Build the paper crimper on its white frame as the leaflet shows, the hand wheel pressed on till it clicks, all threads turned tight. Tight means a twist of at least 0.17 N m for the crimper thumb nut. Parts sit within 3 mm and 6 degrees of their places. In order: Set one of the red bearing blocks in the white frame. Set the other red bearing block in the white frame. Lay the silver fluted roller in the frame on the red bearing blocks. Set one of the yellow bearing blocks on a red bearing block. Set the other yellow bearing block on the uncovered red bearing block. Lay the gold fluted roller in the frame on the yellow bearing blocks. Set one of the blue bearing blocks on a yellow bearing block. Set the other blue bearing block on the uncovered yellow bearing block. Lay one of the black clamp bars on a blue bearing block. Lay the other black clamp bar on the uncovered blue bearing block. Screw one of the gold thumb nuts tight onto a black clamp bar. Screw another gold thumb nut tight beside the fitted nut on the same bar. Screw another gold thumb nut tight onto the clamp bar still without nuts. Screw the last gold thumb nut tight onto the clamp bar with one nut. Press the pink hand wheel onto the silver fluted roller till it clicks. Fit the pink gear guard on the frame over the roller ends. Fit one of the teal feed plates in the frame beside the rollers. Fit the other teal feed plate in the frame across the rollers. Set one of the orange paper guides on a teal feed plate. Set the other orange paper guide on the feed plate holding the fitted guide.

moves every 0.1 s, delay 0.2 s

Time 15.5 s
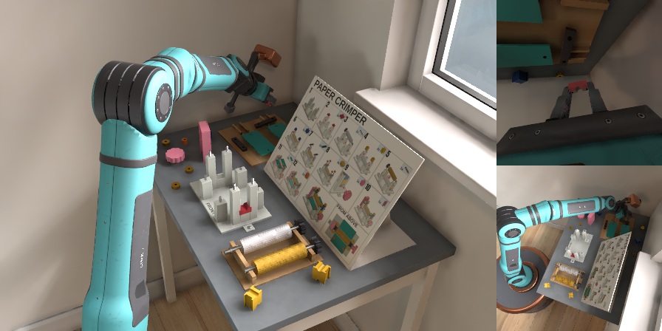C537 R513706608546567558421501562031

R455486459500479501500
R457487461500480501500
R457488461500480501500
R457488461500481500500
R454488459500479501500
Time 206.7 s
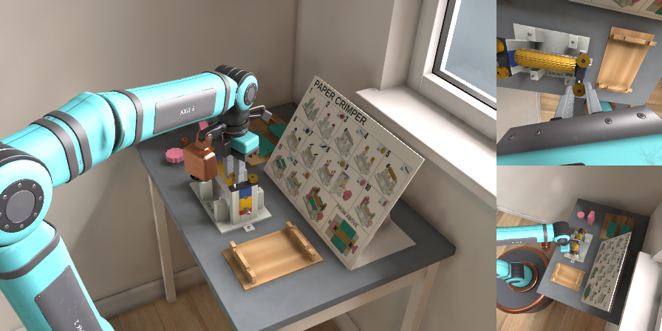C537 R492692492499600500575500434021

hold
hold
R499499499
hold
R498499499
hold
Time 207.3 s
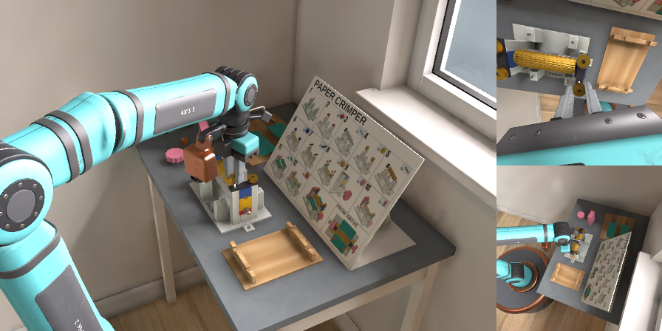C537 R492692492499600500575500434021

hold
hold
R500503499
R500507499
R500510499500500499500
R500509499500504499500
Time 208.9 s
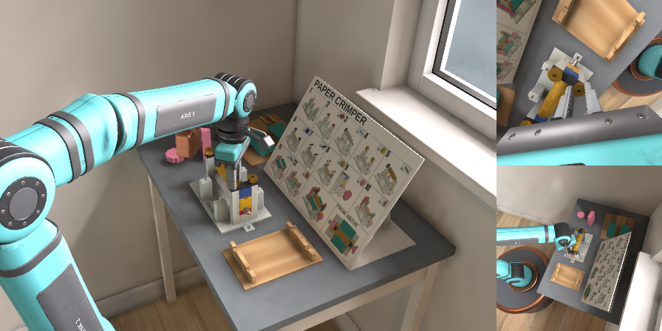C537 R492696492500600499462499408021

R499501498500566500500
R499501498500566500500
R499501498500565500500
R499501498500566500500
R499501498500566500500
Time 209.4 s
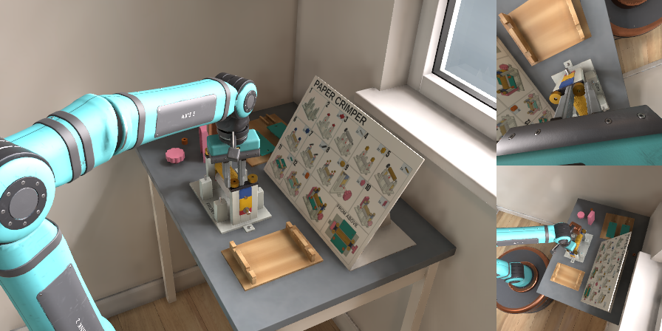C537 R492696492500600500401500484021

R499501498500566500500
R499501498500565500500
R499501498500565500500
R499501498500566500500
R499501498500566500500
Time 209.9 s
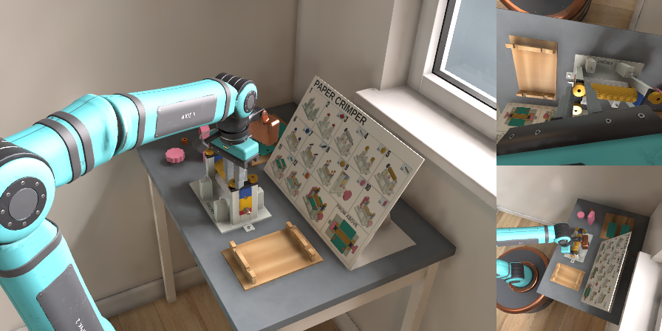C537 R492696492500600500442500581021

R499501498500566500500
R498501498500566500500
R498501498500566501500
R498501498500565501500
R498501499500565501500
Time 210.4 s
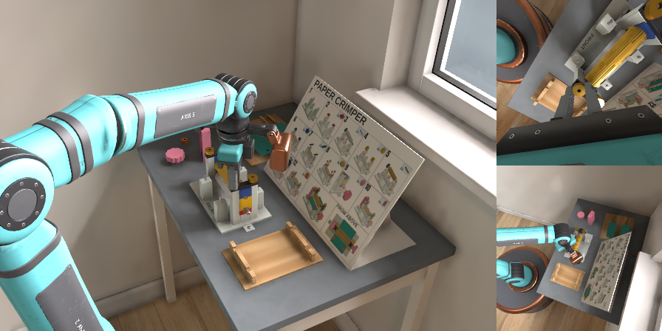C537 R492696492500600500529500596021

R499500499499566501500
R499501499500566501500
R499501499500566501500
R499501499500565501500
R499501499500551501500
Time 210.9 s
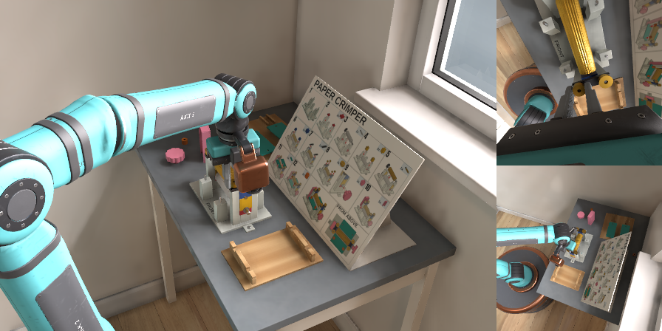C537 R492696492500600500597500526021

R499500499500530501500
hold
hold
hold
R499500499500496500510
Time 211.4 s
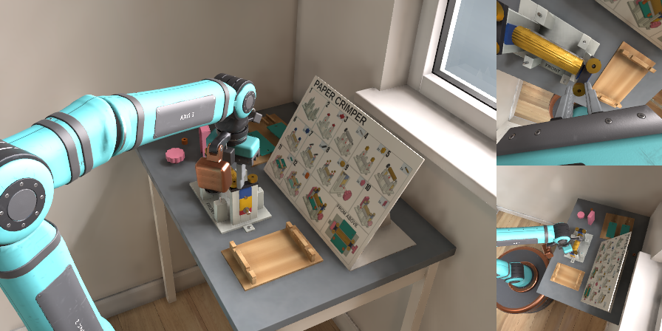C537 R492696492500600500592500461021

R499500499500477500500
R499500499500456500500
R500499499500441500500
R500499499500436500500
R499499499500435500500
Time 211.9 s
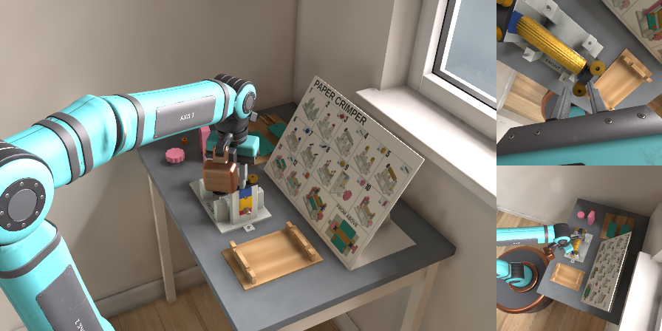C537 R492696492500600500599500484031

R499499500500435500500
R499499500500435500500
R500499499500435500500
R499499499500435500500
R499499499500435500500
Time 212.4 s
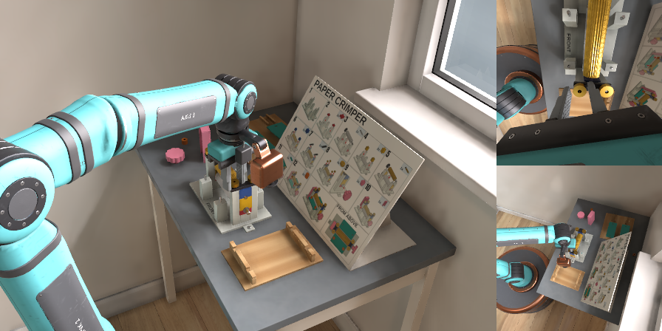C537 R492696492499600500567500575031

R499499499501435500500
R500499499501435500500
R500499499501435500500
R500499499500435500500
R500499499500435500500
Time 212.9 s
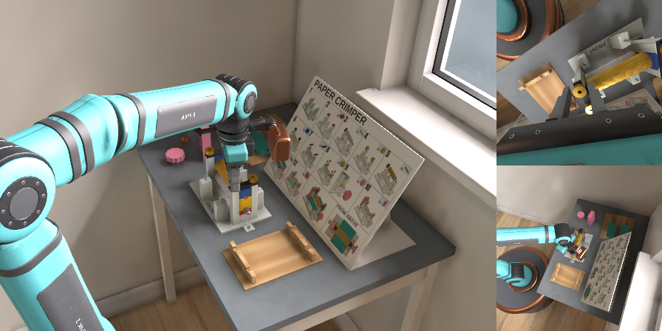C537 R492696492499600500472500596031

R499499499501435500500
R499499499501435500500
R499499499501435500500
R500499500500435500500
R500499500500435500500
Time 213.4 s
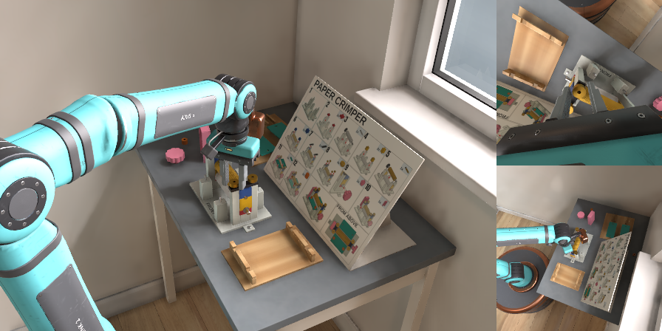C537 R492696492500600500404500527031

R500499499500435500500
R500499499500435500500
R500499499500435500500
R500499500500435500500
R499499499500435500500
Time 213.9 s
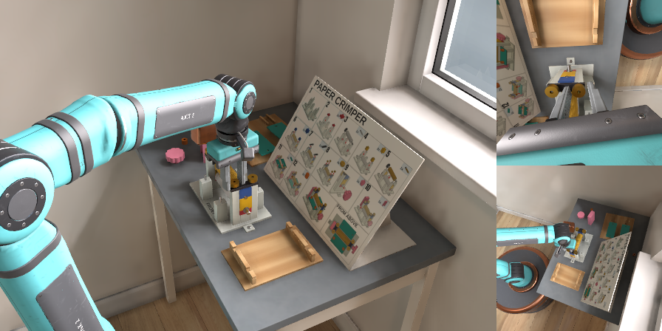C537 R492696492500600500426500433031

R499499499500435500500
R499499499499435500500
R500499500499435500500
R500499500500435500500
R500499499500449500500
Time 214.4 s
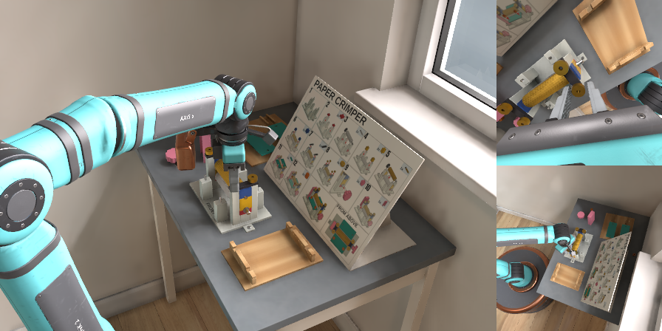C537 R492696492500600500518500402031

R499499499500470500500
R499499499
hold
hold
R500499499500504500469
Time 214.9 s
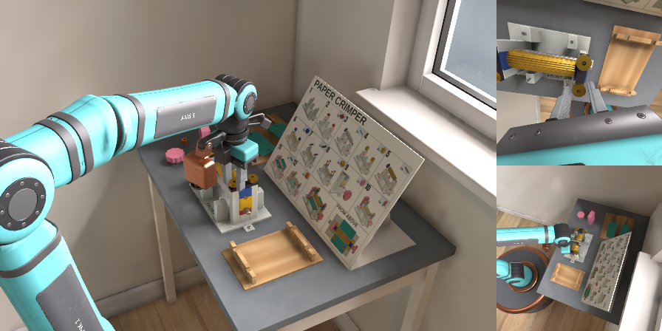C537 R492696492500600500575500434031

R500499499500523500500
R499499499500544500500
R500499499500560500500
R500499499500565500500
R500499499500565500500
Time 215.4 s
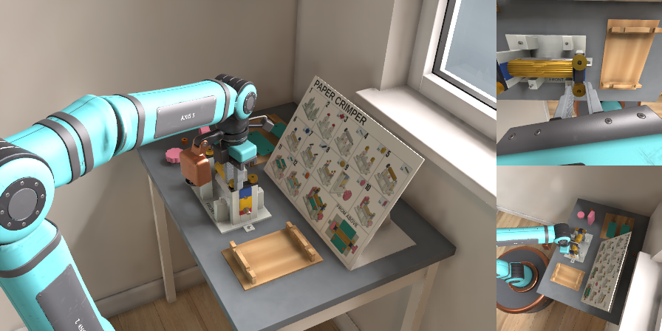C537 R492696492500600500558500418023

R500499499500565500500
R500499499500565500500
R500499498500566500500
R500499498500566500500
R500499498500565500500
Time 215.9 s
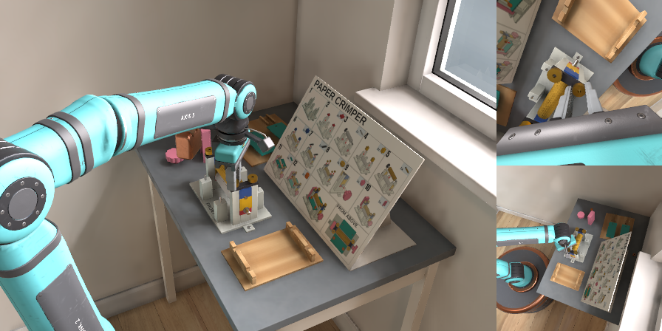C537 R492696492500600500462500408023

R500499498500565500500
R499499498500565500500
R499499498500565500500
R499499498500565500500
R499499498500565501500
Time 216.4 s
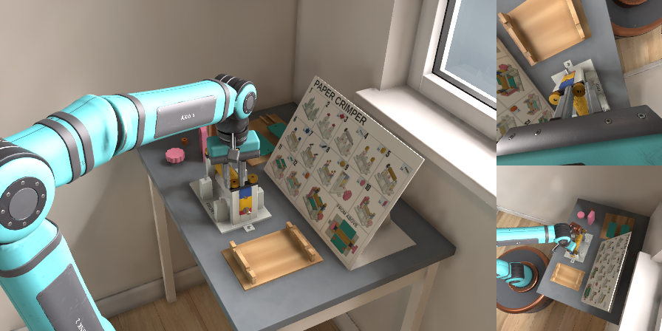C537 R492696492500600500401500484023

R499499498500566501500
R499499498500566501500
R499499498500565500500
R498499498500565500500
R498499498500565500500
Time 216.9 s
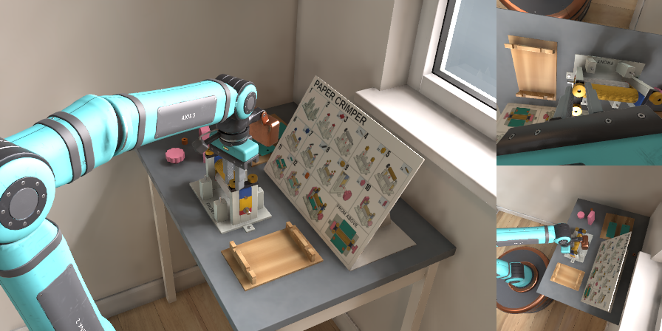C537 R492697492500600500434500575023

R498499498500565501500
R498499498500565501500
R498499499500566501500
R498499499500566501500
R498499499500565501500
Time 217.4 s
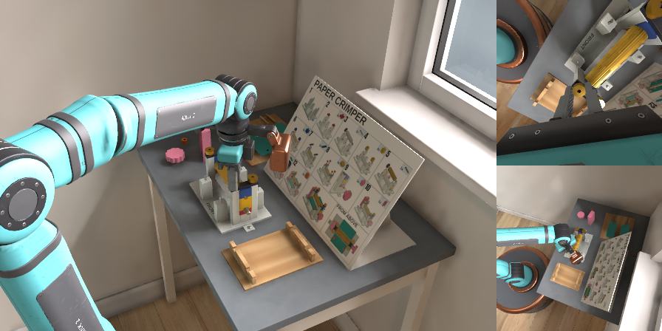C537 R492697492500600500538500592023

R498499499500565501500
R499499499500565501500
R499499499500565501500
R499499499500565501500
R499499499500551501500
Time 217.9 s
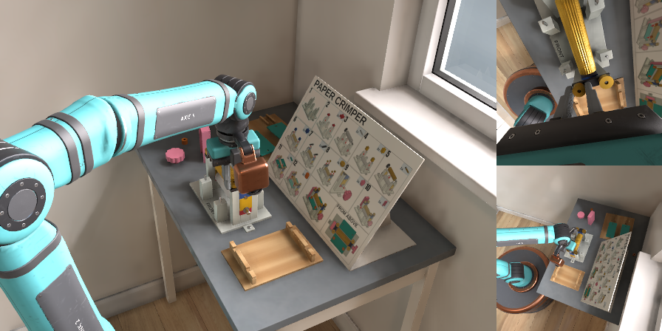C537 R492697492500600500597500526023

R499499499500529501500
R499499499500511501500
hold
hold
R499499499500496500510
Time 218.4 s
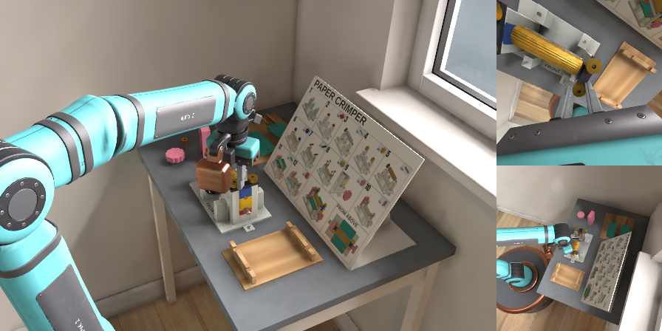C537 R492697492500600500592500461023

R499499499500477500508
R499499499500456500500
R500499500500441500500
R500499500500436500500
R500499500500435500500
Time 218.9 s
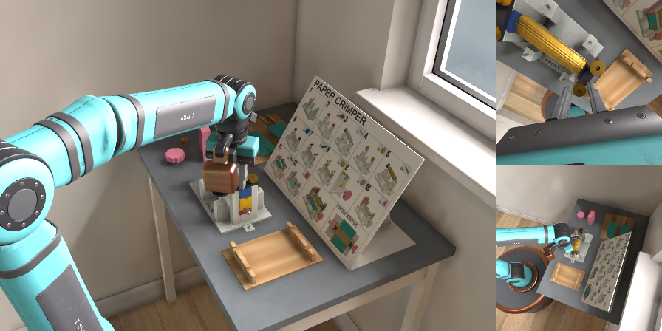C537 R492697492500600500599500484031

R499499499500435500500
R499499499500435500500
R499499499500435500500
R499499499500435500500
R500498499501435500500
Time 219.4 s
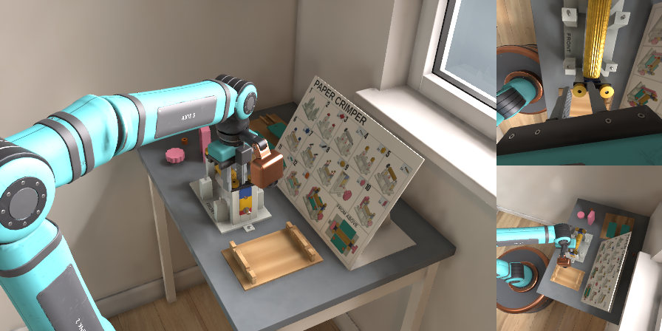C537 R492697492500600500567501575031

R500498499501435500500
R500499499501435500500
R499499499500435500500
R499499499500435500500
R499499499500435500500
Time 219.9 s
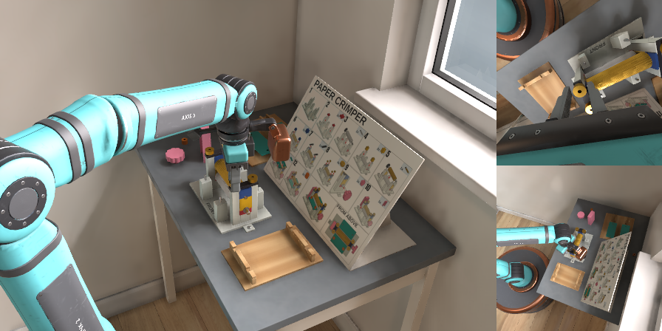C537 R492696492499600500472500596031

R500499499501435500500
R500499499501435500500
R500499499501435500500
R499499499500435500500
R499499500500435500500
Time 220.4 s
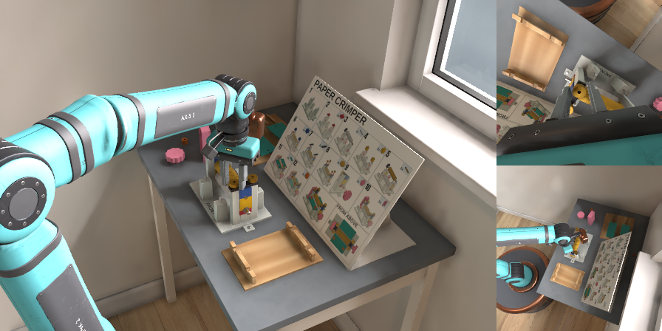C537 R492697492500600500404500527031

R500499500500435500500
R500499500500435500500
R500499499500435500500
R499499499500435500500
R500499499500435500500
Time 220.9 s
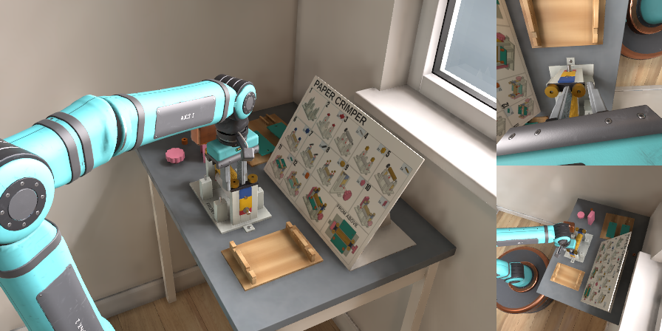C537 R492697492500600500426500433031

R500499499499435500500
R500499499499435500500
R499499500500435500500
R499499500500435500500
R499499499500449500500
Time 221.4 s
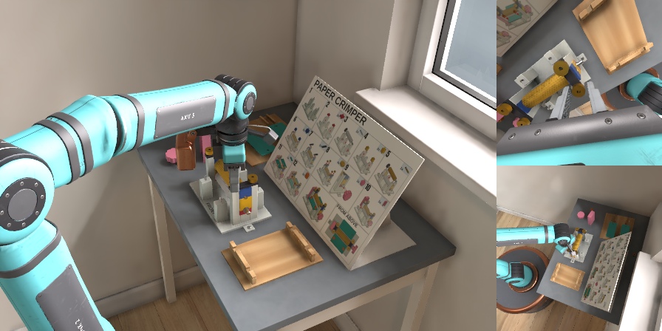C537 R492697492500600500528500404031

R500499499500470500500
hold
hold
hold
R499499499500504500469
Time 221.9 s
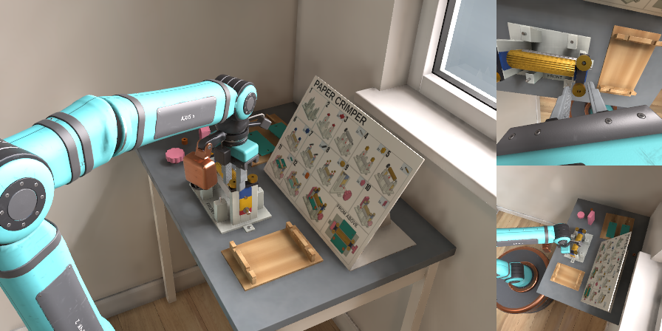C537 R492697492500600500575501434031

R499499499500523500500
R499499499500544500500
R500499499500559500500
R500499499500564500500
R500499499500565500500
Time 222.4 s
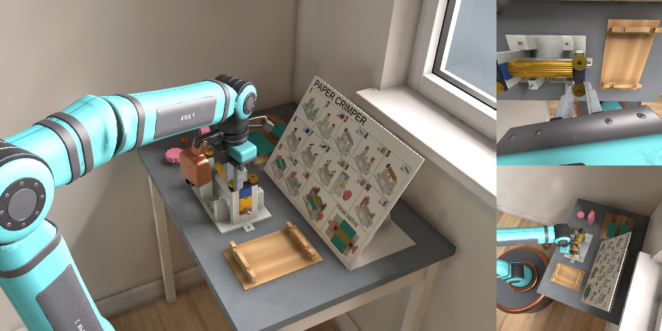C537 R492697492500600500557500418021

R500499499500566500500
R500499499500566500500
R500499498500565500500
R500499498500565500500
R500499498500565500500
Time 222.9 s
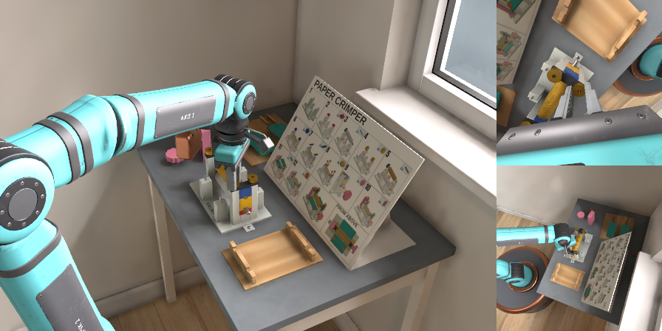C537 R492697492500600500461500408021

R499499498500565500500
R499499498500565501500
R499499498500565501500
R499499498500565500500
R499499498500565500500
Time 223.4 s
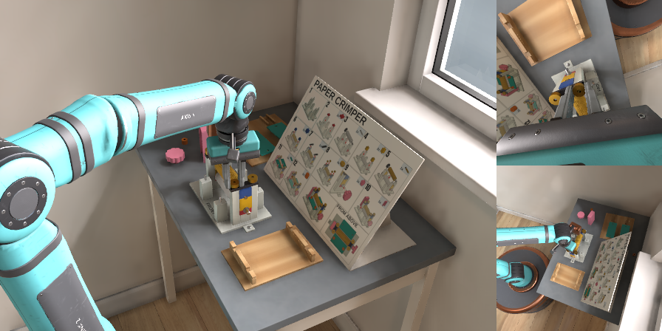C537 R492697492500600500401500484021

R499499498500565500500
R499499498500566500500
R499499498500565500500
R498499498500565500500
R498499498500565501500
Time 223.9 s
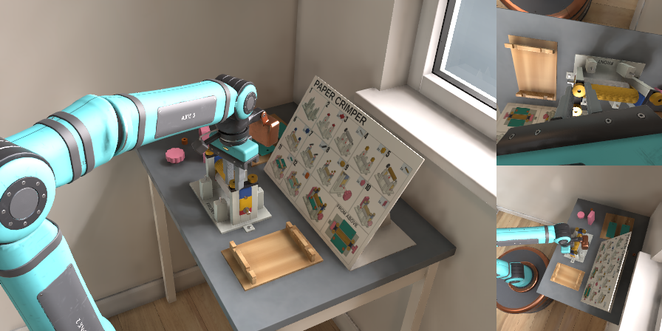C537 R492697492500600500434500575021

R498499498500565501500
R498499498500565501500
R498499499500565500500
R498499499500565500500
R498499499500565501500
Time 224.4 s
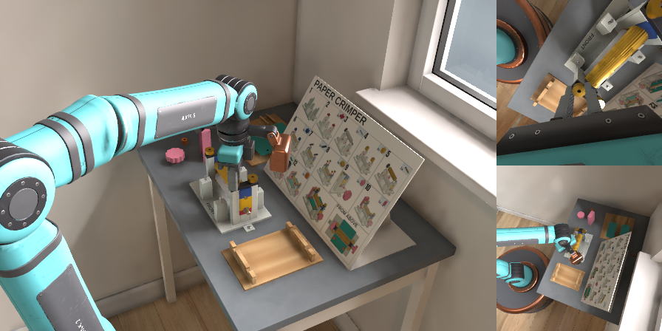C537 R492697492500600500529500596021

R498499499500565501500
R499499499500566501500
R499499499500566501500
R499499499500565501500
R499499499500551500500
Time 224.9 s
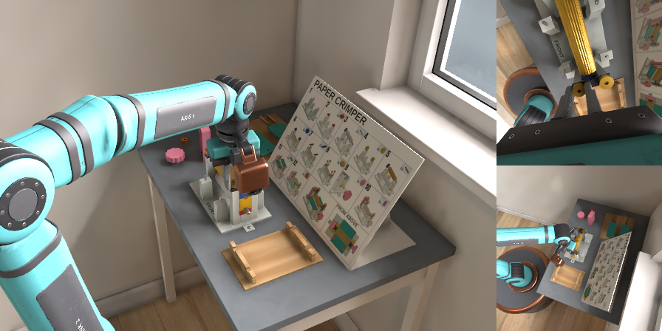C537 R492697492500600500597500526021

R499499499500529500500
hold
hold
hold
R499499499500478500510
